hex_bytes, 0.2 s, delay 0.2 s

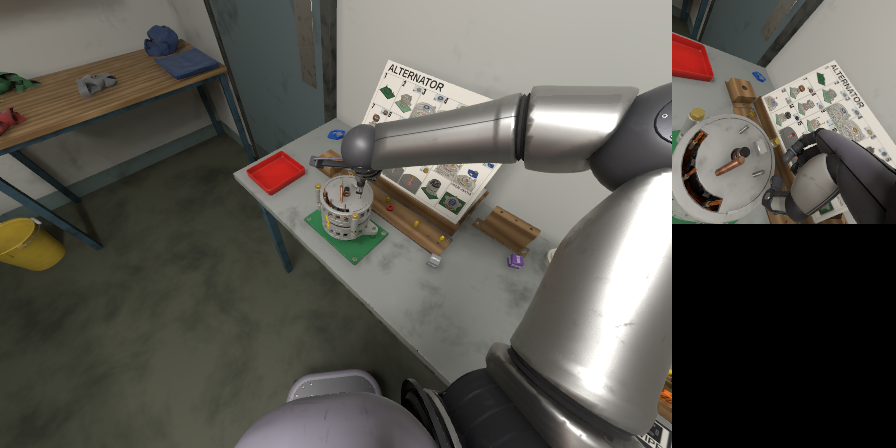R 64 414 409, 0 100 0, 36 0 93, 10, tips 14 23 90, 14 56 91, 5 36 62, -9 34 56. Base. Head -6 54. Camera 613, 0 81 58, 100 0 0

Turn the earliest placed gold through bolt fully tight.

7E887080D80A801524DDD800800800800800800800800800800800800800800800800800
